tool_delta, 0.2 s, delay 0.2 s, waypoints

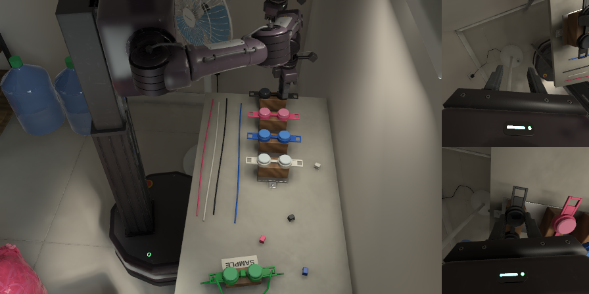R 221 973 1106, 1 100 0, 18 0 -98, 35. L 196 863 1321, 0 100 0, -44 0 -90, 47. Base. Camera 1057, 0 76 65, 100 1 0

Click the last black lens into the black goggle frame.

R499500499500499500490 L501500499500500500500 B500500500
